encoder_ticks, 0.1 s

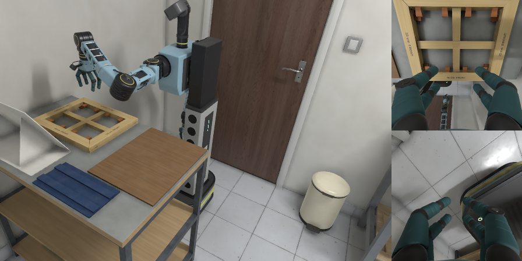R joints 22 32 -118 57 -162 20 130, 149 -281 373, 0 0 -100, -83 56 0, 20, tips 19 -18 131, 19 18 131, -19 18 131, -19 -18 131. L joints 92 106 -62 120 -75 115 17, 289 455 1047, 0 0 -100, 100 0 0, 65, tips 19 40 131, 19 -41 131, -19 -40 131, -19 40 131. Torso joints 631. Base. Camera -766 1330 1634, 39 -75 -53, -86 -50 8
2301,2415,708,2699,208,2275,3529,20,19,-18,131,19,18,131,-19,18,131,-19,-18,131,3090,3253,1338,3408,1194,3357,2240,65,19,40,131,19,-41,131,-19,-40,131,-19,40,131,631,0,0,2048

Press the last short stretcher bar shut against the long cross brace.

done
